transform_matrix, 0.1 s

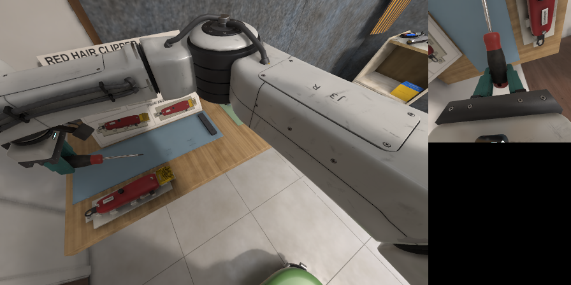R 838 414 967, 9 21 -97, -98 17 -5, 32. Base. Head -28 54. Camera 507 161 1301, 51 -27 -81, -47 -88 0
matrix: -0.156 -0.984 0.087 0.838 -0.962 0.171 0.215 0.414 -0.226 -0.050 -0.973 0.967; gripper: 0.032
base: 0.000 0.000 0.000
head: -0.488 0.950

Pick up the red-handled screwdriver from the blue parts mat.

matrix: -0.323 -0.913 0.249 0.834 -0.792 0.405 0.457 0.413 -0.518 -0.049 -0.854 1.020; gripper: 0.000
